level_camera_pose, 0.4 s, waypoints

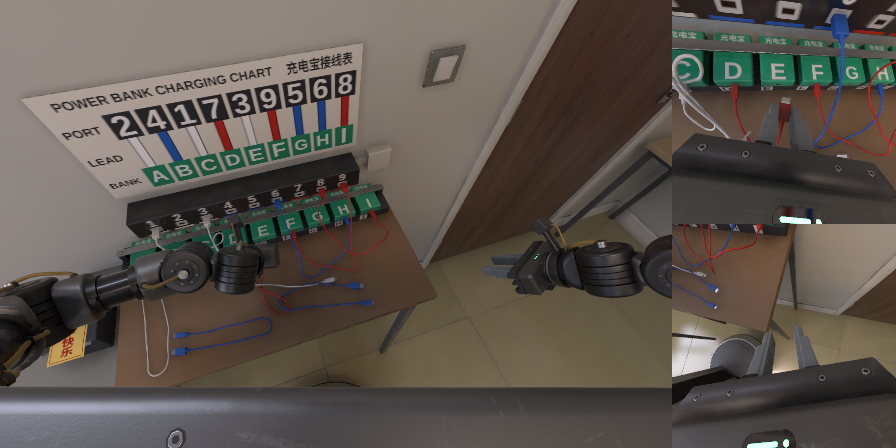R 350 608 298, -40 81 43, 73 0 68, 27. L -183 662 371, -1 77 64, 100 -3 6, 16. Base. Head 0 56. Camera 771, 0 83 56, 100 0 0
R588652325460581543573500568027 L454665343499577564600497506016 B500500500 E500500

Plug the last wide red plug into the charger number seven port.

R588652325460581543572500569027 L464650343488577563598501518000
